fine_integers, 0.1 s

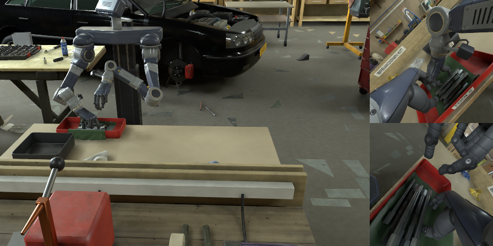R 475 -95 841, 9 -1 -100, 12 99 0, 51, tips 15 14 124, 24 79 126, 6 80 125, -10 40 66, -22 39 60. L 392 -49 951, 8 -2 -100, -97 24 -8, 23, tips 15 -28 124, 24 -65 125, 6 -65 125, -10 -40 66, -21 -39 59. Base. Camera 2276 541 1744, -90 -5 -43, -5 100 -1
47506,-9527,84077,1803,30477,-24,5072,1518,1369,12440,2421,7923,12616,631,7959,12542,-963,4034,6588,-2157,3949,5967,39229,-4852,95086,-18987,24321,-994,2255,1518,-2772,12412,2383,-6515,12539,629,-6539,12485,-988,-4019,6584,-2103,-3934,5934,0,0,0

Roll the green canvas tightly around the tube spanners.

47036,-9585,84014,1806,30488,-30,5122,1629,1335,12443,2419,7927,12515,628,7979,12546,-962,4036,6571,-2140,3946,5967,39230,-4850,95082,-18988,24320,-994,2265,1515,-2786,12411,2380,-6512,12540,631,-6535,12488,-991,-4021,6595,-2132,-3955,5849,-1,1,0
